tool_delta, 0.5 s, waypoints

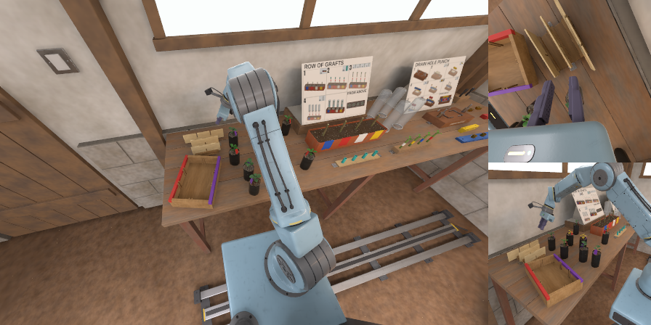R -119 462 657, -49 87 4, 9 1 100, 24. Camera 632, 0 77 64, 100 0 0

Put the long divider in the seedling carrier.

R550533601521510466500
